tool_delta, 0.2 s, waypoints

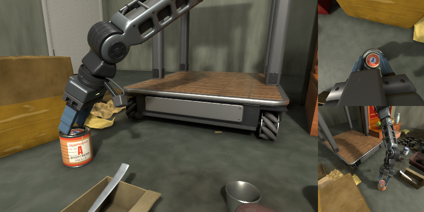R -217 175 482, -50 86 13, 24 -1 97, 46. Camera 279, 0 26 96, 100 1 0

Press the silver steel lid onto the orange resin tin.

R494501515500501500501
